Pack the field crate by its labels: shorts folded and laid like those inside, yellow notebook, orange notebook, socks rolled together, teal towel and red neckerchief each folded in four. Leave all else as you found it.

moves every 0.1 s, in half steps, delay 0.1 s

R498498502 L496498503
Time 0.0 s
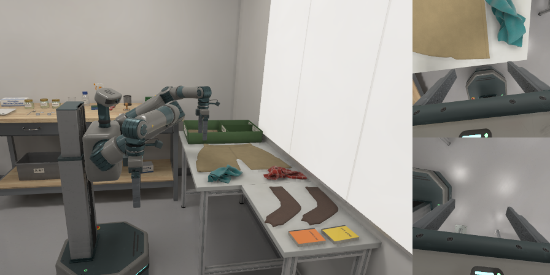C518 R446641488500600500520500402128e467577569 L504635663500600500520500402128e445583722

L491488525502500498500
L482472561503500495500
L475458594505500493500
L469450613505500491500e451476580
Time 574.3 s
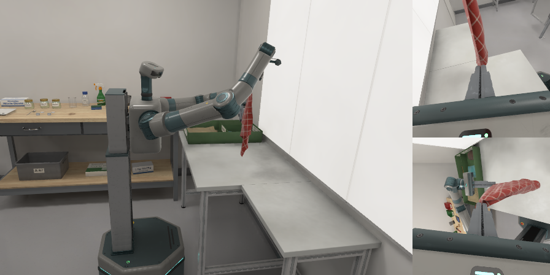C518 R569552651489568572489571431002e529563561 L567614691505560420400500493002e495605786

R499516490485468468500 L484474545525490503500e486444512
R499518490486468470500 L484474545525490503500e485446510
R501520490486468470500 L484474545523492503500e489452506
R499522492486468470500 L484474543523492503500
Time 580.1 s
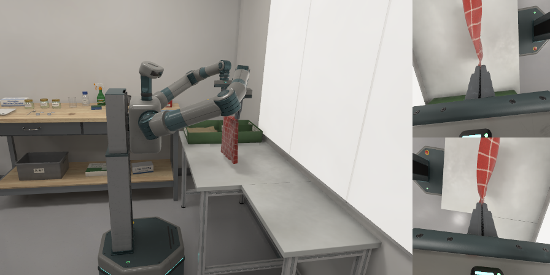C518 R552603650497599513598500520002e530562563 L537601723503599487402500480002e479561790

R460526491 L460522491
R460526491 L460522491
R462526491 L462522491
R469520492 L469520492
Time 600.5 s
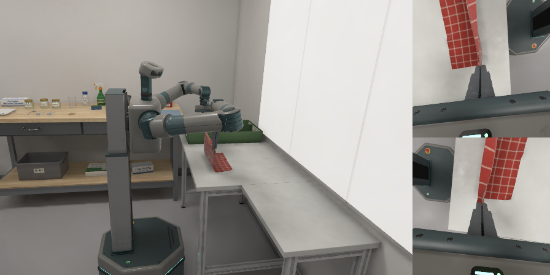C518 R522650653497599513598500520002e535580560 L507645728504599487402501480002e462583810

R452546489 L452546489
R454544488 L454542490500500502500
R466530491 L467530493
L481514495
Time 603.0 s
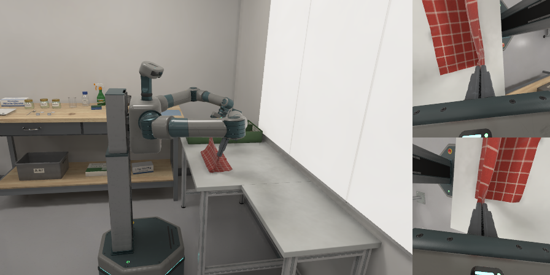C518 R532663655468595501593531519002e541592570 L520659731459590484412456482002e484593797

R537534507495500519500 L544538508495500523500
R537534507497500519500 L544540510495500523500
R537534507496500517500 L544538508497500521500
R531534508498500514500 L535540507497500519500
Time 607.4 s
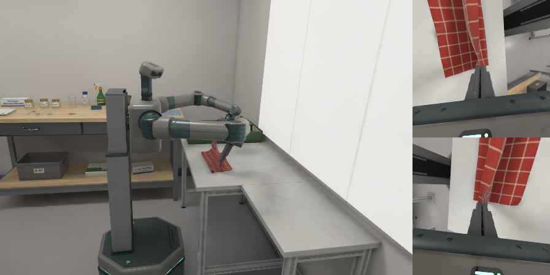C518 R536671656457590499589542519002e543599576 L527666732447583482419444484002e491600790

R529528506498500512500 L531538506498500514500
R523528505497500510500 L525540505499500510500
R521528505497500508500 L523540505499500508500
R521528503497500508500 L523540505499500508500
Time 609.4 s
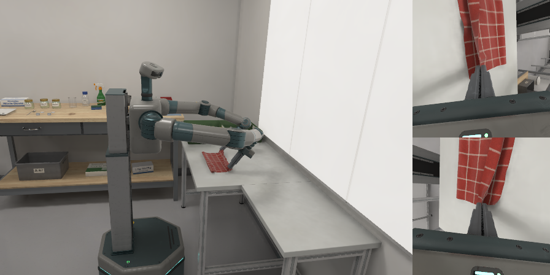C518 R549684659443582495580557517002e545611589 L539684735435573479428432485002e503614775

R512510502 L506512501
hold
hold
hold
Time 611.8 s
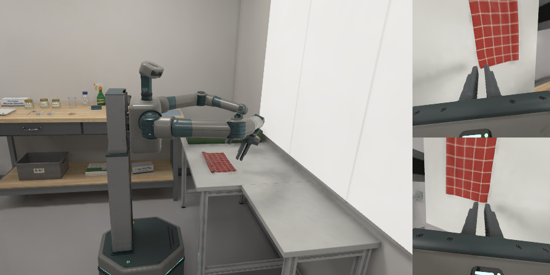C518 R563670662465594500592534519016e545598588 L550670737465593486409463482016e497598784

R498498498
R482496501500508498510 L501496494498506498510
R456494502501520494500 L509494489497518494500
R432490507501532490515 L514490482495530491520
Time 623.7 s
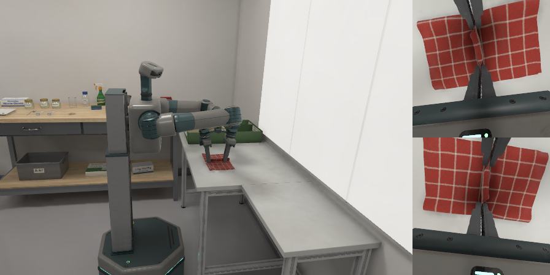C518 R517690692517598504520500402003e543590621 L544689698483599497480500598004e507611769

hold
hold
hold
hold
L498506500
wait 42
R498490498 L498490500
R498472498e497478496 L498472500
R498456498e495464495 L498456500
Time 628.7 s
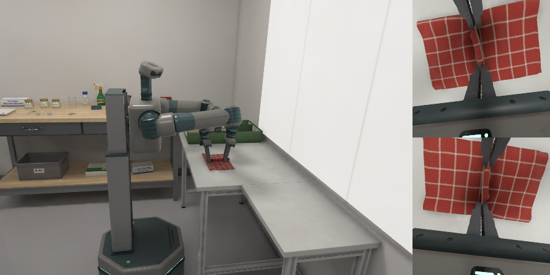C518 R517690692517598504520500402003e542590621 L544689698483599496480500598004e507611769

R498444498 L496444499
R496444499 L496444499
R498444498 L498444498
R498446498 L500448498
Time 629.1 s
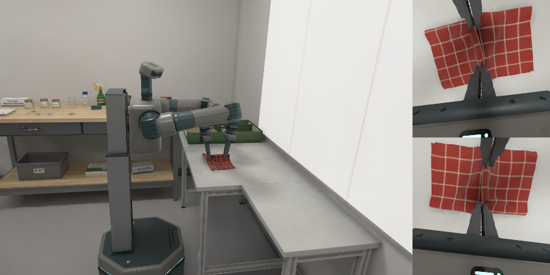C518 R517681692517598504520500402003e541582620 L543681698483599496480500598004e507606770

R498446498 L500446498
R498444498 L498444498e501464496
R498442498 L496442499
R498440498 L498438498
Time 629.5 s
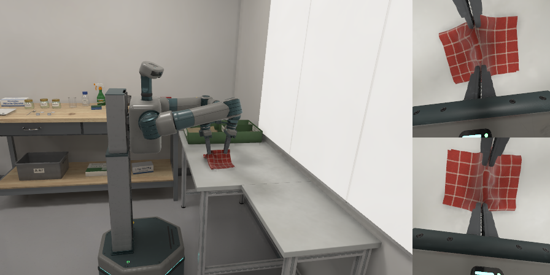C518 R517673692517598504520500402003e541578618 L543673698483599496480500598004e507602770

R500438498e492460487 L498438498
R500438498 L500438500
R498438498 L498440500
R498440498 L498440498
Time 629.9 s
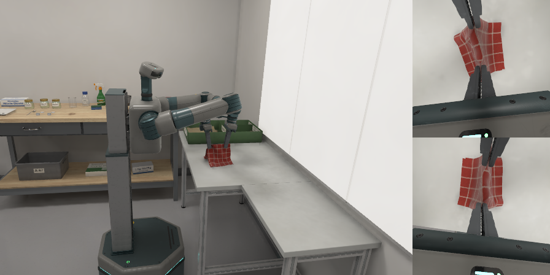C518 R517663692517598504520500402003e539571616 L543663698483599496480500598004e506595770

R498442500 L498442498
R498460498 L500458498
L500476498
R498492498
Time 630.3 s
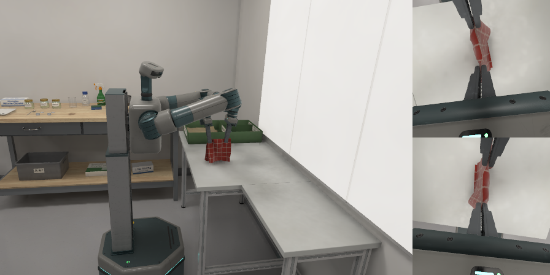C518 R517654692517598504520500402003e537566614 L543654698483599496480500598004e506590770

hold
hold
hold
hold
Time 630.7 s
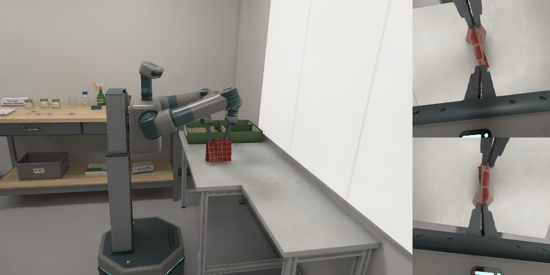C518 R517653692517598504520500402003e537565614 L544653698483599496480500598004e506590769

hold
hold
hold
hold
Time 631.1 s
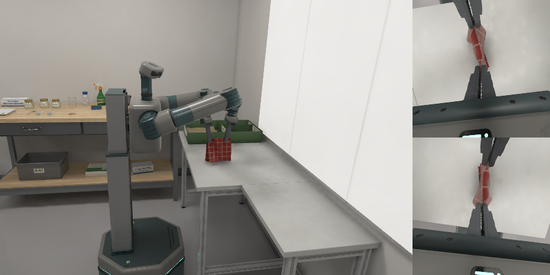C518 R517653692517598504520500402003e537565614 L543653698483599496480500598004e506590769

hold
hold
hold
hold
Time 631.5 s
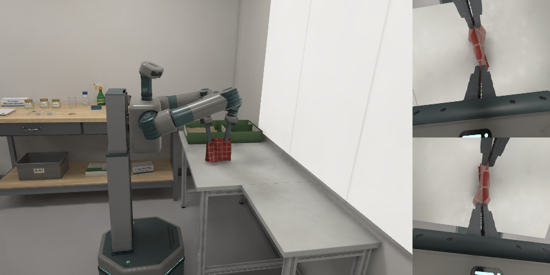C518 R517653692517598504520500402003e537565614 L543653698483599496480500598004e506590769

hold
hold
hold
hold
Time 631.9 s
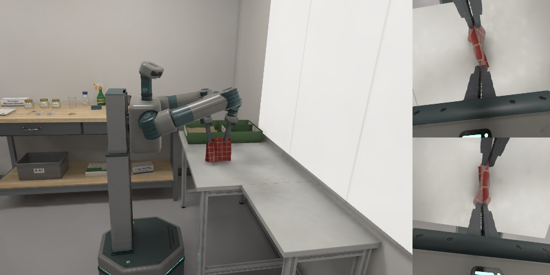C518 R517653692517598504520500402003e537565614 L543653698483599496480500598004e506590769

hold
hold
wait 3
R513490490498490498500 L510490501498490498500
R527482480494478497500 L522482501495478497500
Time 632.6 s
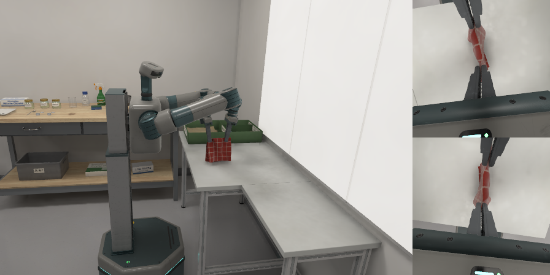C518 R517653692517598504520500402003e537565614 L544653698483599496480500598004e506590769

R541474472493470495500 L531474502493470495500
R544472470491466495500 L534472499493466495500
R544472472493466495500 L535470501493466493500
R546472471493466493500 L535470501493466493500
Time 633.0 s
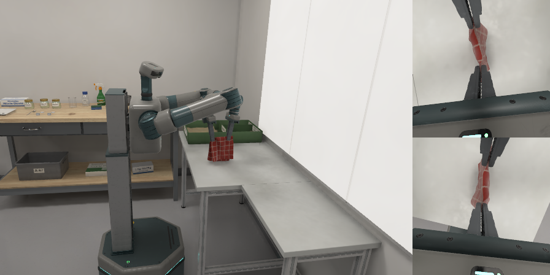C518 R523650689518598503534496406003e538564609 L548650698486599491466504594004e505589771

R547472473493468493500 L533472501491466493500e493488509
R549472473491466493500 L530472500491466495500
R549472473491466495500 L530472500491466495500
R549472473491466495500 L530472500493466495500
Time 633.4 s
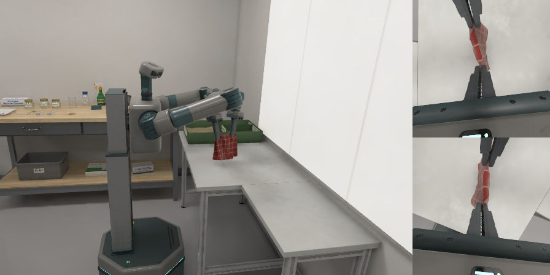C518 R531645684521598503551491415003e538564602 L554645698492598484449509585004e504587772

R549472473493468495500 L530472498493466493500
R551470473493468493500e495492464 L530472498493466493500
R551472475493466493500 L528472498493466493500
R551472475491466493500 L528470498493466493500
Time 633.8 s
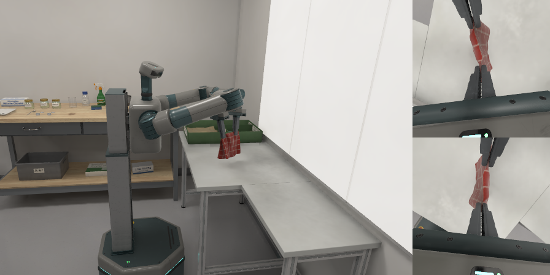C518 R539641680523597503567486427003e537563595 L559641698498598479433514573004e503586774

R551472477491466493500 L528470496491466495500
R551472477493468493500 L528472496491468493500
R552476481492468489500 L528478498493470491500e493490507
R554480484494470485500 L528482500494470485500e490488512
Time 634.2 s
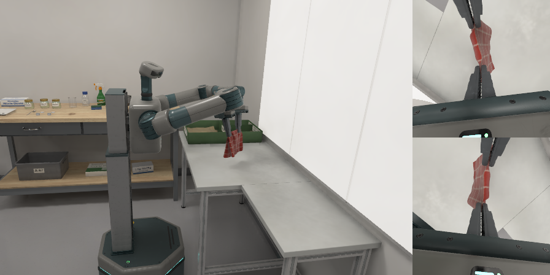C518 R548637676526597503579481442003e537562590 L564636698506597475421520558004e502584775

R553484489494472483500 L530484500494472483500
R553484491493474481500 L531484502493472481500
R555484490493474481500 L531484502493472481500
R555484490495472478500 L531484502495472480500
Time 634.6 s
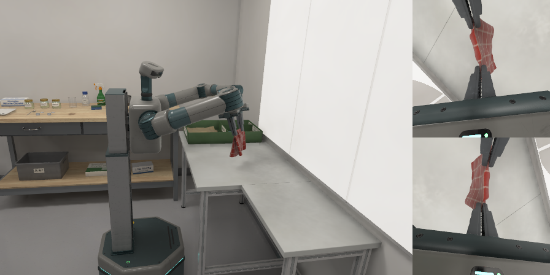C518 R558634673535594504586470458003e536562586 L570634698520594473414530541004e499582778

R555484490495472478500 L530484500495472480500
R555486490495472480500 L530484500495474478500
R555486492493472481500 L530486498495474478500
R555486492495474480500e497502478 L530486500493472481500
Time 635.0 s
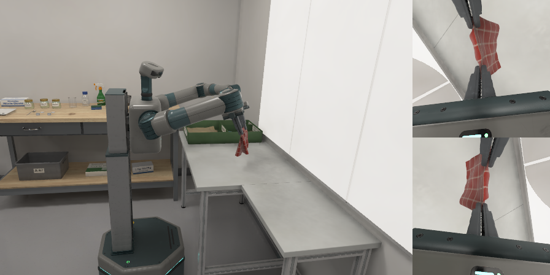C518 R566632672543590508587461472003e536563582 L575632698533591474413540528004e498581779

R556484494495472478500e497504478 L530486498493472481500
R556484494495472478500 L528484498493472481500
R556484494495472480500 L528484496495472480500
R552486495495474480500 L528484496495474480500e505492491
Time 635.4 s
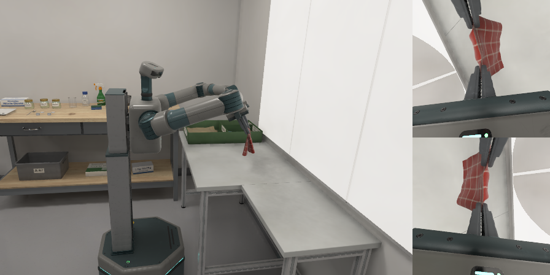C518 R576630671551585512586450487003e535563578 L580630698547586477414550513003e497581780

R536490495496482486500 L520488497496482486500
R518492497
hold
hold
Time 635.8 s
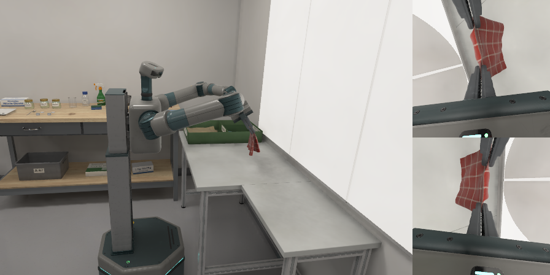C518 R583628670556581516582443499003e535565575 L584628697556581481418557502003e497579779

R498498500
hold
hold
hold
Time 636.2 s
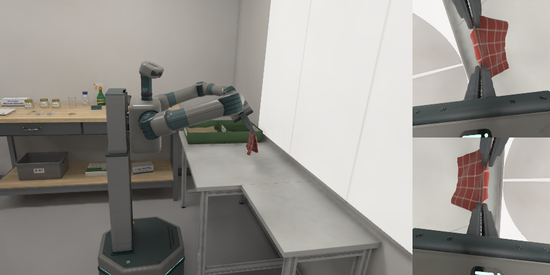C518 R584628670557581516582443499003e535565575 L584628697556581481418557501003e497579779

hold
hold
hold
hold
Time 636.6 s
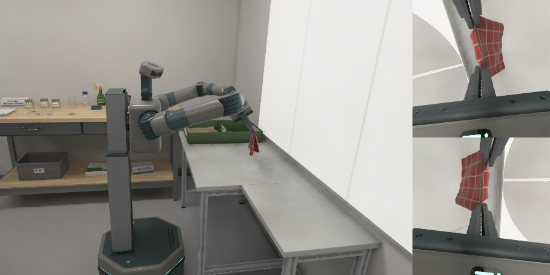C518 R583628670557581516582443499003e535565575 L584628697556581481418557501003e497579779

hold
hold
hold
hold
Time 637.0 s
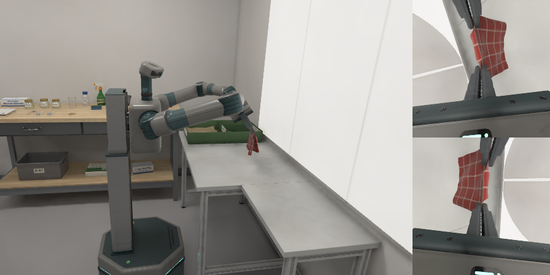C518 R583628670557581516582443499003e535565575 L584628697556581481418557501003e497579779

hold
hold
B501503501
B503510503
